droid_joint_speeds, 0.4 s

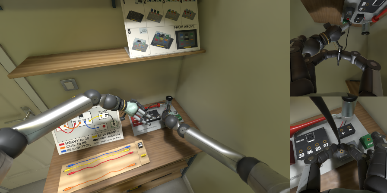R joints 25 37 -46 91 5 -55 149, 695 -277 115, 76 -18 -62, -21 -98 1, 4, tips 0 -11 144, 23 78 145, 0 10 146, -23 78 145. L joints 70 26 -77 85 -43 6 -28, 610 -106 274, 14 -80 -58, 99 17 -1, 4, tips 0 13 129, 23 -77 145, 0 -8 131, -23 -77 145. Torso joints 905. Base. Camera 140 -16 791, 75 -14 -64, -18 -98 0

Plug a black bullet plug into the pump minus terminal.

[0.05, -0.13, 0.32, -0.33, -0.10, 0.06, -0.09, 1.00, 0.000, 0.000, 0.000, 0.000, 0.000, 0.000, 0.000, 0.000, 0.000, 0.000, 0.000, 0.000, 0.03, -0.37, -0.05, -0.45, 0.08, 0.05, -0.08, 1.00, 0.000, 0.000, 0.000, 0.000, 0.000, 0.000, 0.000, 0.000, 0.000, 0.000, 0.000, 0.000, 0.000, 0.000, 0.000, 0.000]
